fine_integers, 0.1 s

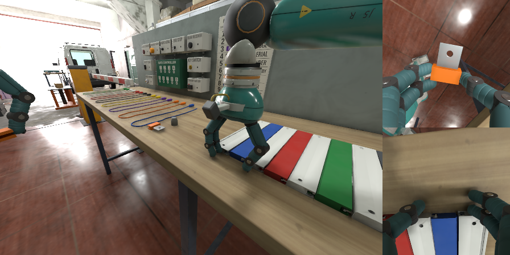R 447 -86 878, 0 0 -100, 74 68 0, 60, tips 0 -39 145, 12 39 147, -12 38 147. L 386 301 965, 0 0 -100, 96 -29 0, 32, tips 0 26 145, 12 -26 146, -12 -21 146. Base. Head 0 24. Camera 200 0 1055, 91 0 -41, 0 -100 0
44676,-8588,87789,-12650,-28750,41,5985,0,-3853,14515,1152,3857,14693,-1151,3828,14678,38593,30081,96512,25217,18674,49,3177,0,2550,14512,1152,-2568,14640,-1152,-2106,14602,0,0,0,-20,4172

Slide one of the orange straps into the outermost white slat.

44521,-8488,88241,-12651,-28754,42,5983,0,-3888,14446,1151,3847,14700,-1151,3820,14683,38593,29577,96463,25219,18673,48,1653,0,1786,14282,1151,-1469,14342,-1151,-2121,14598,3,3,-2,-50,4166
